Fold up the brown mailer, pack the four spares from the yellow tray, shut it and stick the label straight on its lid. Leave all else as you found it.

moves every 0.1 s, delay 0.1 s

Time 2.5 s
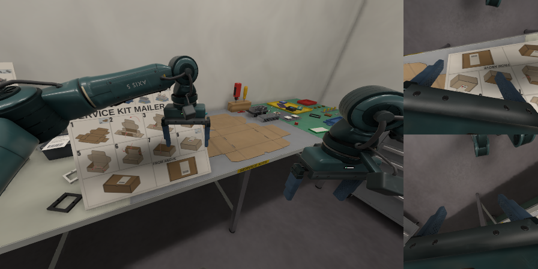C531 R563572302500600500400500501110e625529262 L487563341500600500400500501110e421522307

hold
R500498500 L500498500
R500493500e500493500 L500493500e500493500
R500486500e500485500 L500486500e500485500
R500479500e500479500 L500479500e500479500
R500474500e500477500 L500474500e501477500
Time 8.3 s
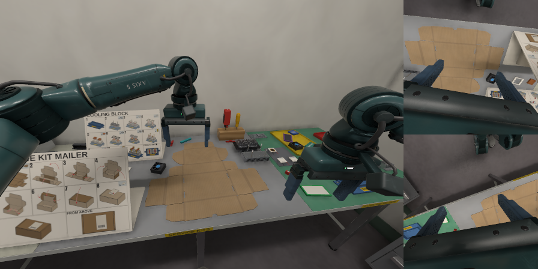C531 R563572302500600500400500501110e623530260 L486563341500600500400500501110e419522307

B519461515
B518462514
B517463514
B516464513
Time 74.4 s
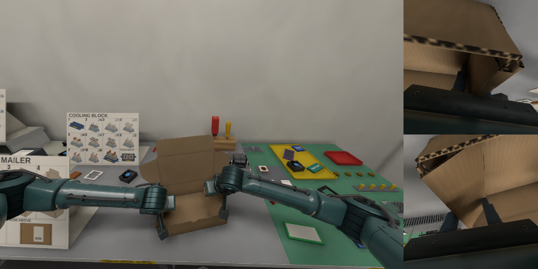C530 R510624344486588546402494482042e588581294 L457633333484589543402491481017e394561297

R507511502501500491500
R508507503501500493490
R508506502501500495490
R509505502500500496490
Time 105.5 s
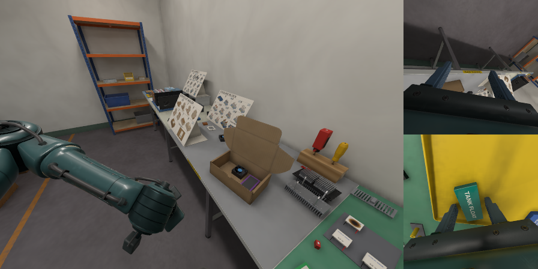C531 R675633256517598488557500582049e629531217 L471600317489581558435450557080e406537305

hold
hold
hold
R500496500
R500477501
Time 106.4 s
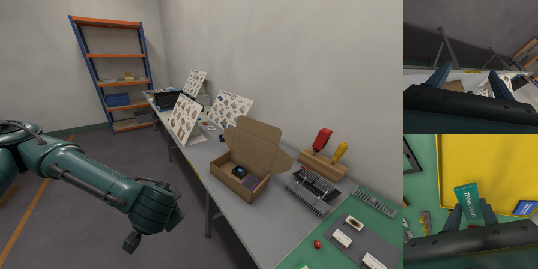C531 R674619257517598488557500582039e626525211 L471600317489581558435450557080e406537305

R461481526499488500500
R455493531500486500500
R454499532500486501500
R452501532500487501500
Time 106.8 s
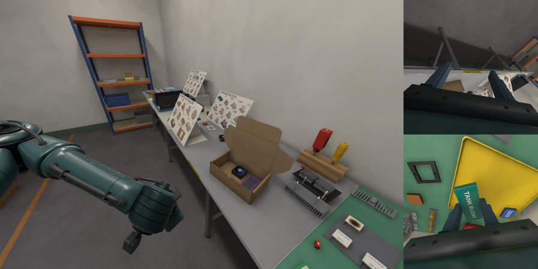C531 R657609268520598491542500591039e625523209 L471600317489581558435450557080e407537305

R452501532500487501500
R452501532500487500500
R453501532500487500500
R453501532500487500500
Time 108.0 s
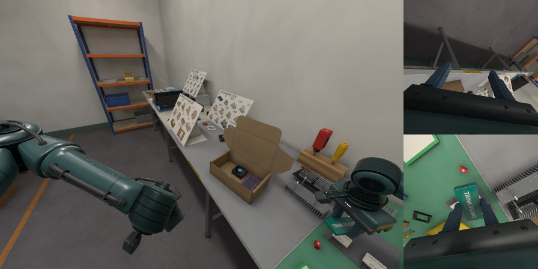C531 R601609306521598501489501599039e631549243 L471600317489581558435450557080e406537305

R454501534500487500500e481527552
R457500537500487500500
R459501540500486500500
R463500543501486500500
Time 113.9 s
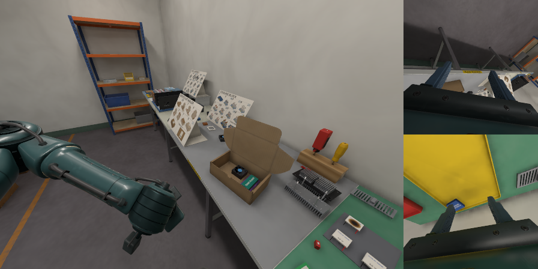C531 R688608285538592510473501596070e630531219 L471600317489581558435450557080e406537305

R554502480501505497500
R552508480501505498500
R547519483501505497500
R533535488501506497500
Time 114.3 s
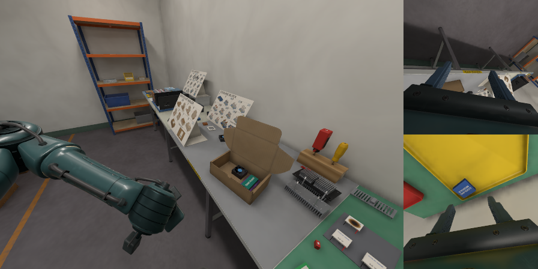C531 R710611276541591508480501598070e631536225 L471600317489581558435450557080e406537305

R519540493501507497500
R508526497
R502508499
R500500500500500499500
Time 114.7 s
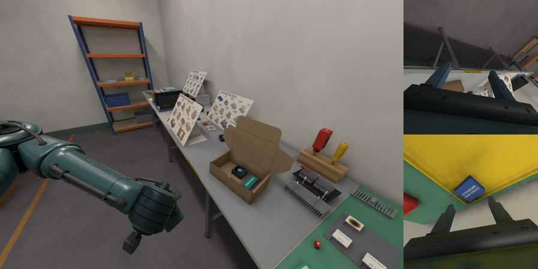C531 R717623274545589506487500599070e632545235 L471600317489581558435450557080e406537305

hold
hold
hold
R500503500500500500460
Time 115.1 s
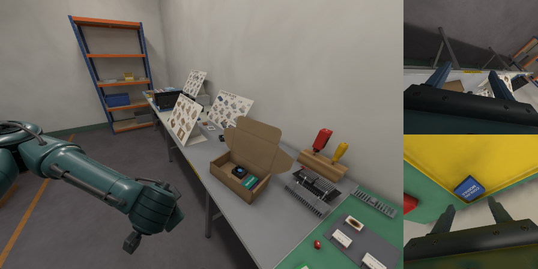C531 R717623274545589506487500599070e632545235 L471600317489581558435450557080e406537305

R501506501500500500460
R501508501500500500460
R501508501500500500463
R502507501
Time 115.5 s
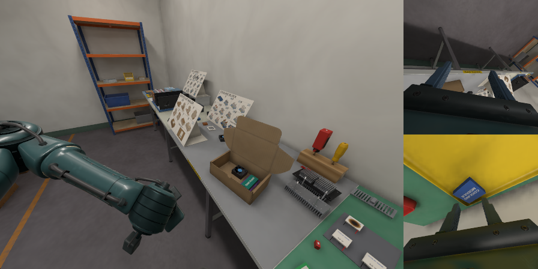C531 R717625274545589506487500599042e632547236 L471600317489581558435450557080e406537305

R502507501
R502507501
R501507501
hold
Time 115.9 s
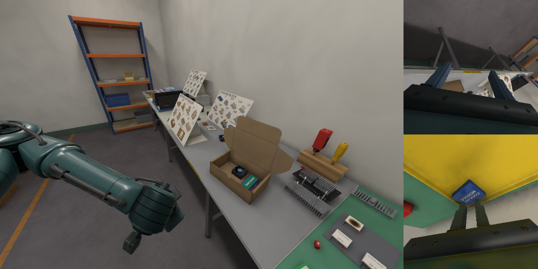C531 R718628274545589506487500599018e632549239 L471600317489581558435450557080e406537305

hold
hold
R501501500
R501503500
R500505500
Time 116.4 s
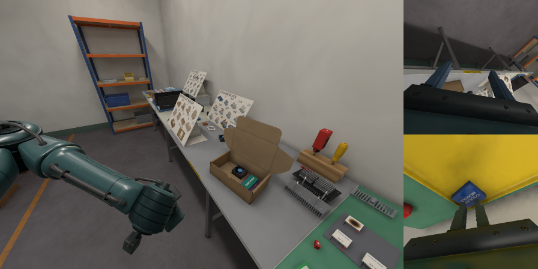C531 R719629274545589506487500599018e631551240 L471600317489581558435450557080e406537305

R499505500
R500505500
R500505500
R500504500
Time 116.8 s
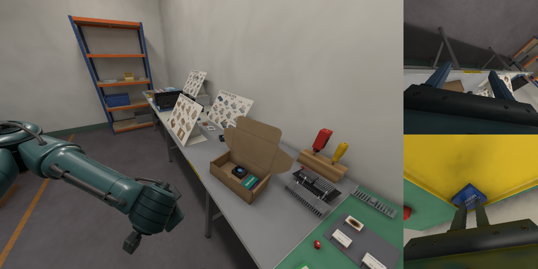C531 R718631274545589506487500599018e631552241 L471600317489581558435450557080e406537305

R500500500
hold
hold
hold
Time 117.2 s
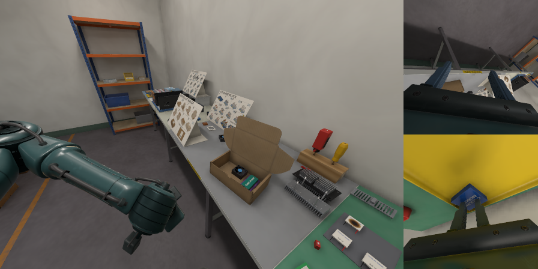C531 R718631274545589506487500599018e631552241 L471600317489581558435450557080e406537305

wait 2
R500501500
R499502500
R493502501
R485502502
R480502502
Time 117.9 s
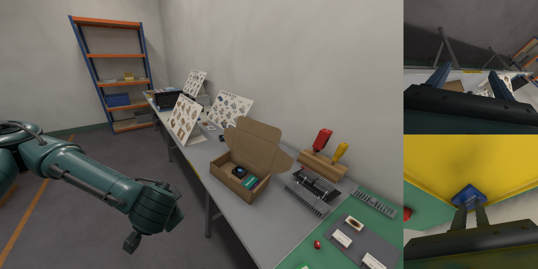C531 R716631275546589506487500599018e632549238 L471600317489581558435450557080e407537305

R480502502
R480502502
R480502502
R480502502
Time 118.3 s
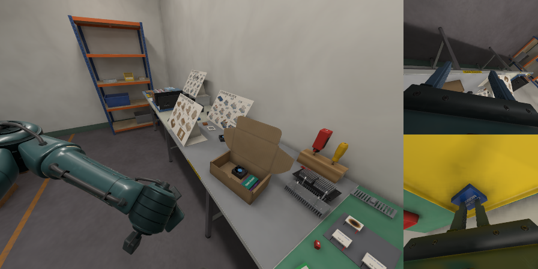C531 R709631275546589506487500599018e632544234 L471600317489581558435450557080e407537305

R482501502500499501540
R489494502499496503540
R496487501499492504540
R500487500498488505540
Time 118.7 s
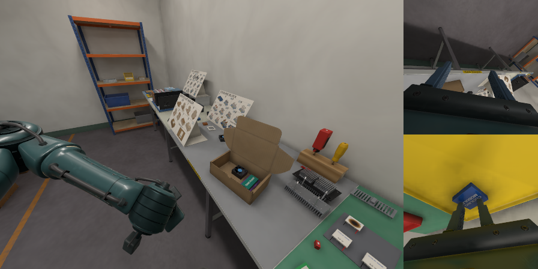C531 R703629276544590507483501599032e632540230 L471600317489581558435450557080e406537305

R500492499498485506537
R499496500498484506500
R499496500497483506500
R498496500497483506500
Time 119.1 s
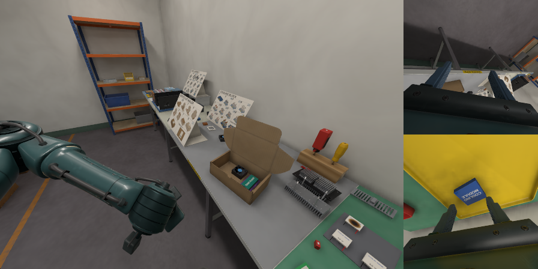C531 R703626276534593513463501593068e632539228 L471600317489581558435450557080e406537305

R498495500497484506500
R498495499497484506500
R499496499498485506500
R499498500499490504500
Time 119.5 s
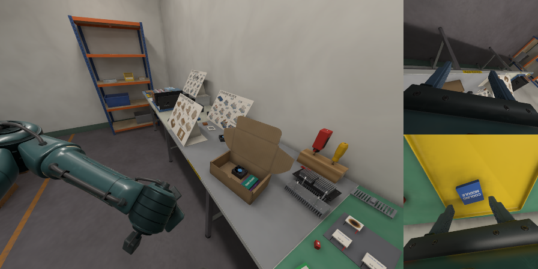C531 R702624276523596516442501581074e632540229 L471600317489581558435450557080e406537305

hold
hold
hold
R500513500
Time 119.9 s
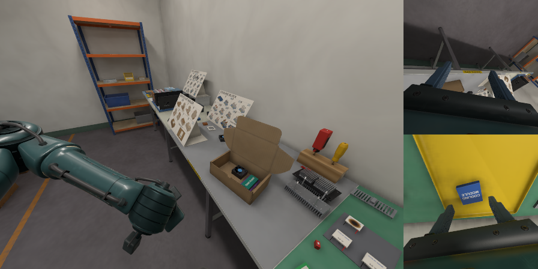C531 R702623276520597517437499578074e632542230 L471600317489581558435450557080e406537305

R499525501499498500500
R499527502
R500519501
R500510499
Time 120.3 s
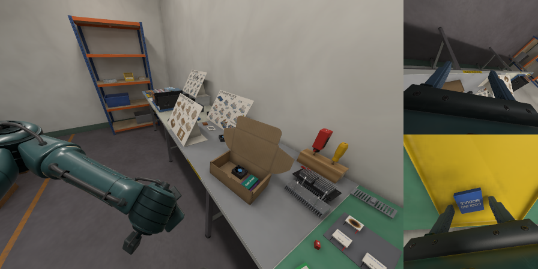C531 R702632276519597516436500577074e632545234 L471600317489581558435450557080e406537305

hold
hold
R500500500500500500475
hold
hold
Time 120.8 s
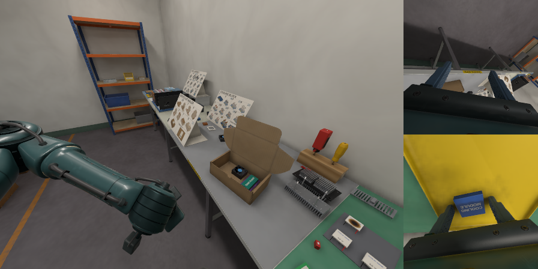C531 R702634276519597516436500577074e632547235 L471600317489581558435450557080e406537305

hold
hold
hold
R500496500
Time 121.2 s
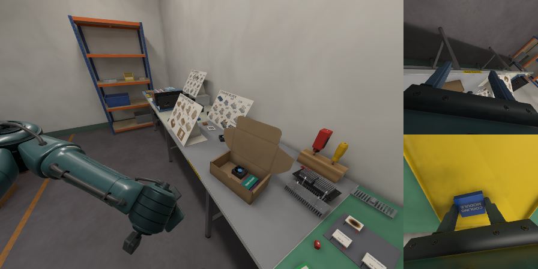C531 R702634276519597516436500577054e632547235 L471600317489581558435450557080e406537305

R500477500500500500494
R499456501
R491446503
R481450506501499500500
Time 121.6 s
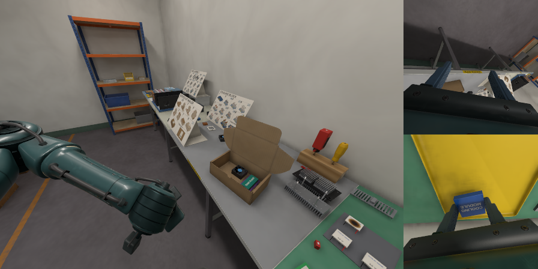C531 R701619277519597516436500577054e632539228 L471600317489581558435450557080e407537305

R466466511501496500500
R454481515500493500500e493480473
R446493517500492501500
R445499517500493501500
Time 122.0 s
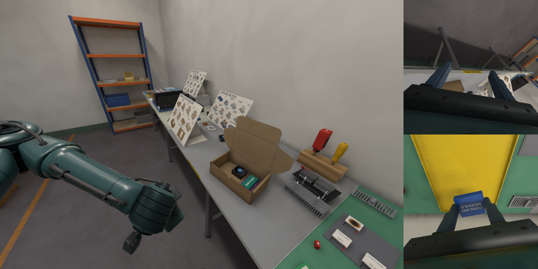C531 R686609281519597518431501572054e630532219 L471600317489581558435450557080e407537305

R445502517500493501500
R445501517500493501500
R444500517500493501500
R444500517500493500500
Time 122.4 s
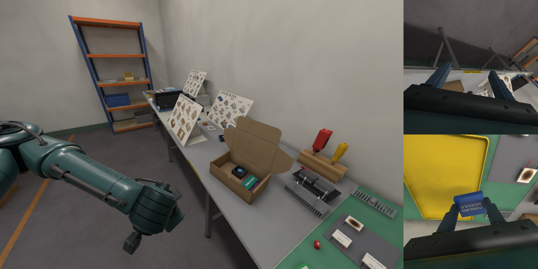C531 R664609288517597519424500565054e627527214 L471601317489581558435450557080e407537305

R445501517500493500500
R445501518500493501500
R444500518500493501500
R445500517500493501500
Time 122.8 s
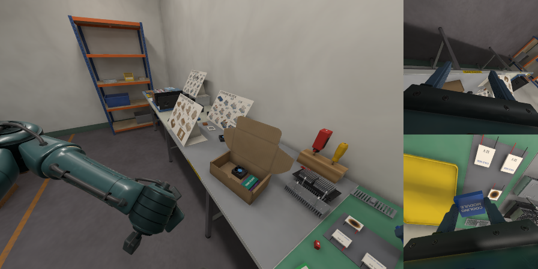C531 R641609295515597521418500557054e627525215 L471601317489581558435450557080e407537305

R445500517500493500500e506514513
R446501517500493500500
R445500517500493501500
R445500517500493501500
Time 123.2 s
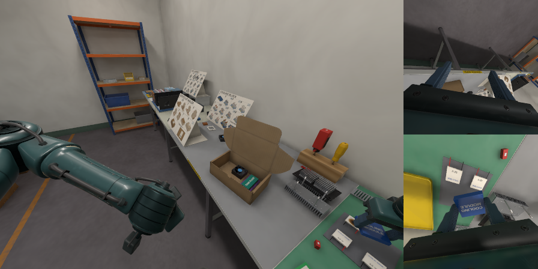C531 R618609302513597522413501549054e630530220 L471600317489581558435450557080e406537305

R444500517500493500500
R445501517500493500500
R446500517501493500500
R444500517501493501500
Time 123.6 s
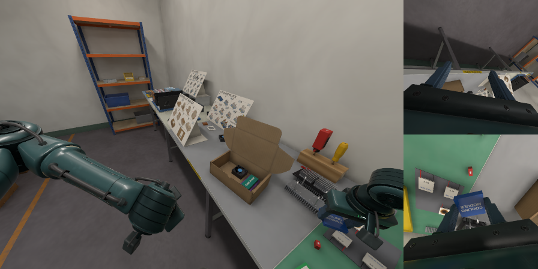C531 R595609309510597523408500540054e632541234 L471600317489581558435450557080e406537305

R445500517500493501500
R445500518500493500500e484537553
R445500518500493500500e478534554
R446500517500493500500e472529553
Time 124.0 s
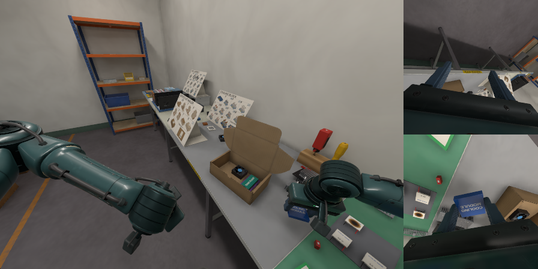C531 R572609317508597525405500530054e628557254 L471600317489581558435450557080e406537305

R445501516500493500500e468526551
R445500517501493500500
R445500517501493501500
R445500517500493501500
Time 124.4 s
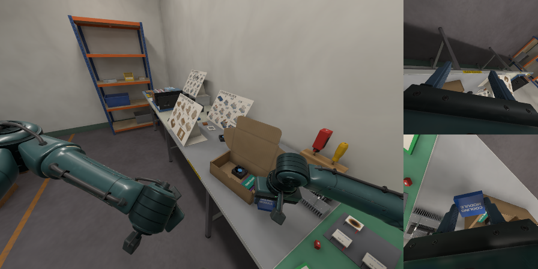C531 R546609324505597526402500520054e611570280 L471600317489581558435450557080e407537305

R445500516500493500500
R445499517500493500500
R444500517500493500500
R445500517501493501500e453499527
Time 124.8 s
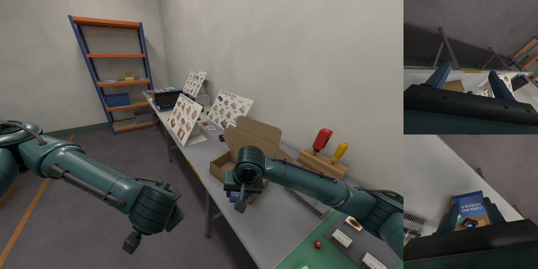C531 R526608331503597525401500511054e596574292 L471600317489581558435450557080e407537305

R445500516501493501500e453496524
R449499516501493501500
R467500510
hold
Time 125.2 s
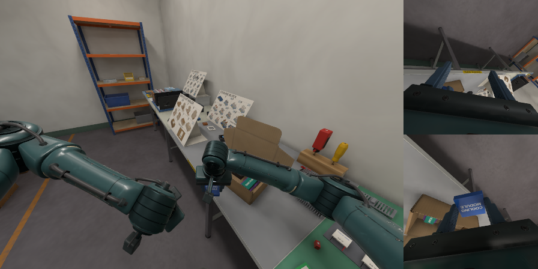C531 R504609337500597526400500501054e574573303 L471601317489581558435450557080e407537305

hold
hold
R500500500
hold
B501501498
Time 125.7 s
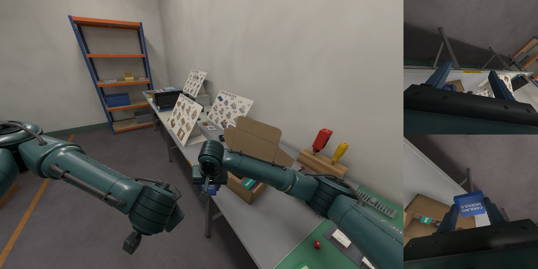C531 R503609337500597526400499501054e574573303 L471600317489581558435450557080e407537305

B502504494
B505508487
B508512480
B511517472
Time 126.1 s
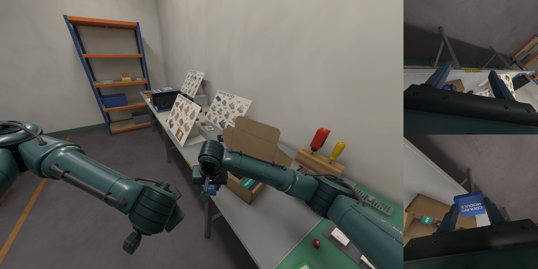C531 R503609337500596526400499501054e574573303 L471600318489581558435450557080e406537305

B513521465
B516524459
B518527454
B520530449
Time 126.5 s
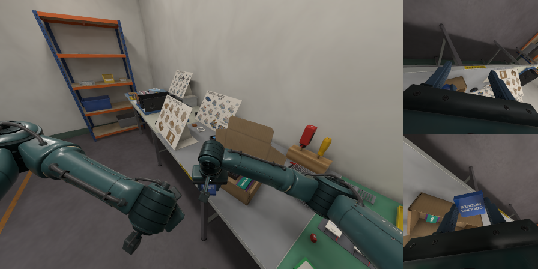C531 R503609337500596526400499501054e574573303 L471600318489581558435450557080e407537303

R500500501499500499500 B522532445
B524534440
B525536438
R500500500 B525537436
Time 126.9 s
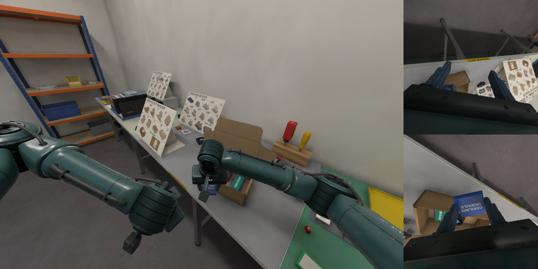C531 R503609337500597525400500501054e574573304 L471600317489581558435450557080e407537302

B526539434
B526538434
B527538435
B526537435
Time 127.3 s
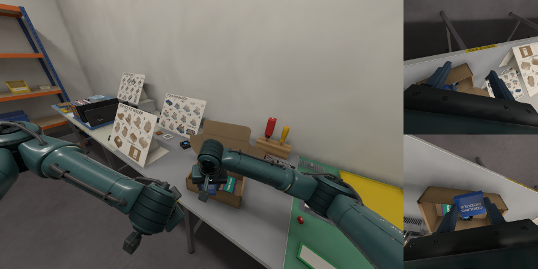C531 R503608337500597525400500501054e574573304 L471600317489581558435450557080e407537302

B526537436
B524535440
B522533444
B520530448
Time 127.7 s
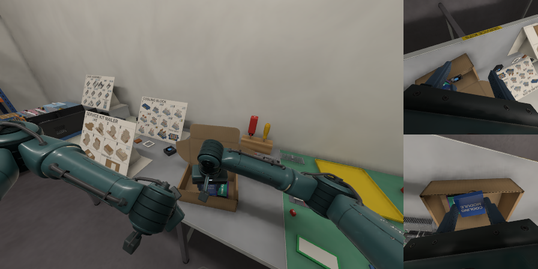C531 R503609337500597525400500501054e574573303 L471600317489581558435450557080e407537302

B518528452
B516525458
B514521464
B512517470
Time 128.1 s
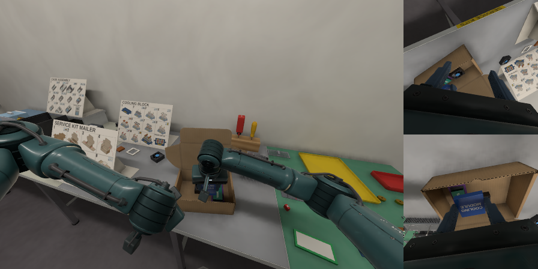C531 R503609337500597525400500501054e574573303 L471600317489581558435450557080e407537303

B509513477
B506510484
B503506492
hold
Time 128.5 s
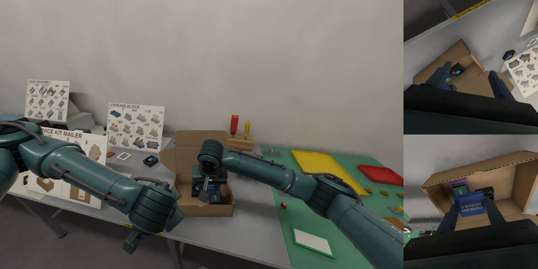C531 R503609337500597525400500501054e574573303 L471600317489581558435450557080e407537304

hold
hold
R489500517
R478502534
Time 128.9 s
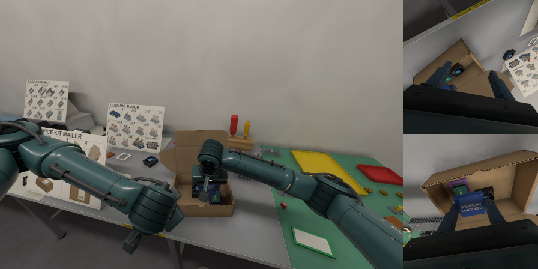C531 R503609338500597525400500501054e574573303 L471600317489581558435450557080e406537305

R474511539500499500500
R478521533
R487533520
R494540509
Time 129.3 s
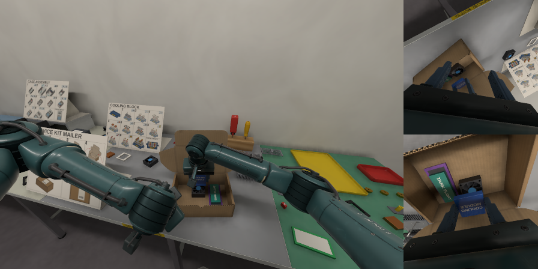C531 R494614352500597525400500501054e562572306 L471600317489581558435450557080e407537305

R499535502
R500522500501499500500
R500511499
hold
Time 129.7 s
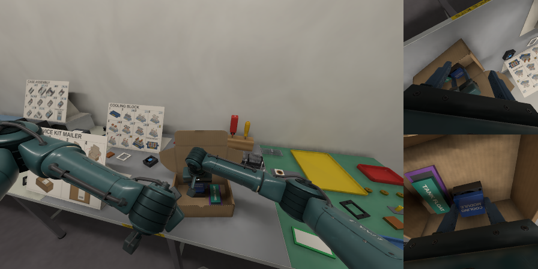C531 R493627353500597526400500500054e559577304 L471600317489581558435450557080e407537305

R500501500
hold
R500501500500500500511
hold
hold
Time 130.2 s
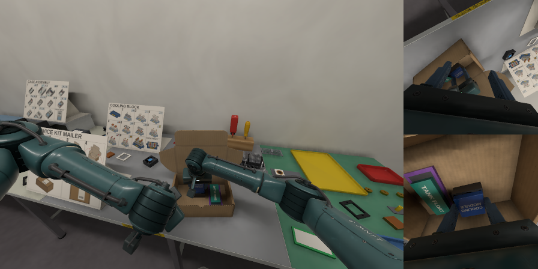C531 R493627353500597526400500500063e559577304 L471600317489581558435450557080e406537305

hold
R500499500
R500493500
R500488500
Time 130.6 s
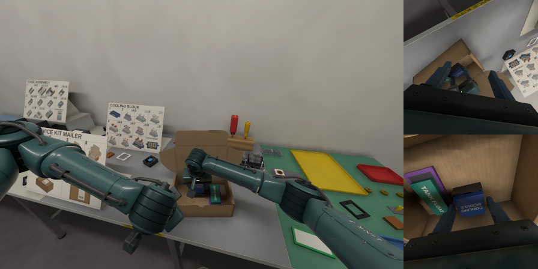C531 R493626353500597526400500500065e560577304 L471600317489581558435450557080e406537305

R500490500
hold
hold
hold
R500498500e501495501 L500498500
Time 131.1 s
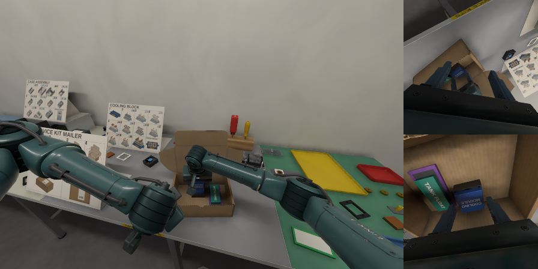C531 R493624353500597526400500500065e560576304 L471600317489581558435450557080e406537305

R500493500e501489501 L500492500e500492500
R500485501e501483501 L500485500e500485500
R500478500e500479501 L500478500e499479500
R500474500e500477501 L500474500e499476499
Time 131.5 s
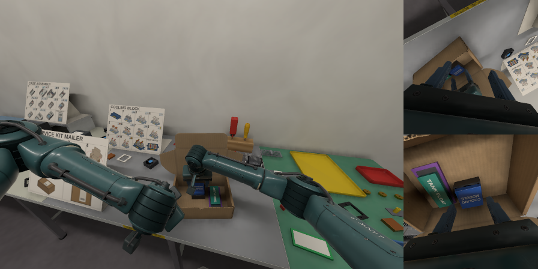C531 R493623354500597526400500500065e560576305 L471600317489581558435450557080e406538305

R500474500e500477500 L500474500e499476499
R500476500e500477500 L500476500e500477500
R500478500e500478500 L500478500e500478500
R500480500e500479500 L500480500e500480500
